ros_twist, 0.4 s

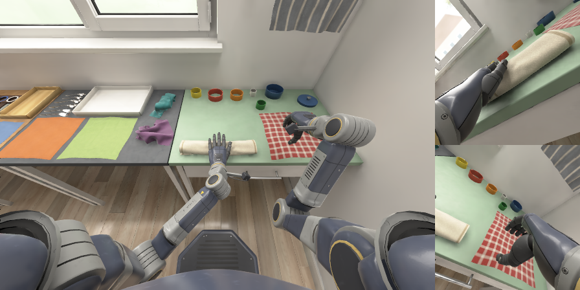R 482 -274 963, 21 0 -98, 98 0 21, 60, tips 15 9 124, 21 84 126, 4 84 125, -13 85 122, -28 87 109. L 493 -18 783, 50 -1 -87, -87 -1 -50, 29, tips 55 -104 74, 26 -143 97, 4 -153 102, -18 -145 97, -40 -122 85. Base. Head 0 53. Camera 106 -1 1379, 61 0 -80, 0 -100 0

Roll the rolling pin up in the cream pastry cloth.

right_twist: {linear: {x: 0.000, y: 0.000, z: 0.000}, angular: {x: 0.00, y: 0.00, z: 0.00}}
right_gripper: {position: 0.059}
right_thumb: {thumb_x: 0.000, thumb_y: 0.000, thumb_z: 0.000}
right_index: {index_x: 0.000, index_y: 0.000, index_z: 0.000}
right_middle: {middle_x: 0.000, middle_y: 0.000, middle_z: 0.000}
right_ring: {ring_x: 0.000, ring_y: 0.000, ring_z: 0.000}
right_little: {little_x: 0.000, little_y: 0.000, little_z: 0.000}
left_twist: {linear: {x: -0.029, y: 0.000, z: -0.001}, angular: {x: 0.00, y: 0.00, z: 0.00}}
left_gripper: {position: 0.031}
left_thumb: {thumb_x: 0.003, thumb_y: 0.000, thumb_z: 0.000}
left_index: {index_x: 0.000, index_y: 0.000, index_z: 0.000}
left_middle: {middle_x: 0.000, middle_y: 0.000, middle_z: 0.000}
left_ring: {ring_x: 0.000, ring_y: 0.000, ring_z: 0.000}
left_little: {little_x: 0.000, little_y: 0.000, little_z: 0.000}
cmd_vel: {linear: {x: 0.000, y: 0.000}, angular: {z: 0.000}}
head: {pan: 0.00, tilt: 0.00}
